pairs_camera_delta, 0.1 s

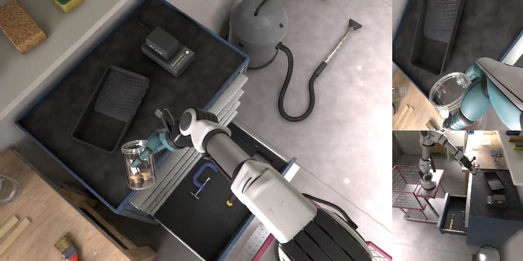R -160 72 887, -76 62 19, 0 -29 96, 80, tips 14 0 125, 20 97 127, 4 92 125, -12 94 121. Camera 1673, -1 -32 -95

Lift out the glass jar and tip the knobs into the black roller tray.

position x=-46 y=-11 z=+9 rotation rx=-8.5 ry=+5.1 rz=+4.2 grip=-15 thumb thumb_x=+3 thumb_y=+36 thumb_z=-2 index index_x=-1 index_y=-14 index_z=+2 middle middle_x=+1 middle_y=-11 middle_z=-1 ring ring_x=+0 ring_y=+0 ring_z=+0
